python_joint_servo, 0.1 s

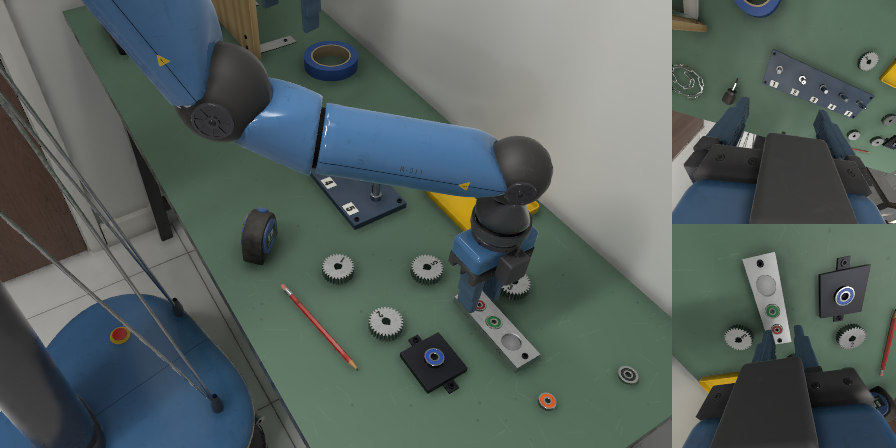R joints 46 20 61 0 -81 56, 402 -552 56, -1 0 -100, -98 20 1, 29. L joints -31 24 85 0 -109 31, 504 -42 223, 0 0 -100, 0 -100 0, 94. Torso joints 830. Base. Camera -69 -784 730, 45 50 -74, 74 -67 0
right.servo_j([0.806, 0.348, 1.068, -0.003, -1.420, 0.969])
right.gripper.move(0.029)
left.servo_j([-0.547, 0.425, 1.478, -0.001, -1.903, 0.547])
left.gripper.move(0.094)
torso.move(0.830)
base.move(0.000, 0.000, 0.000)

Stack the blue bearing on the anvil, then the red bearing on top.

right.servo_j([0.786, 0.374, 1.028, 0.001, -1.401, 0.989])
left.servo_j([-0.547, 0.422, 1.483, 0.000, -1.905, 0.547])
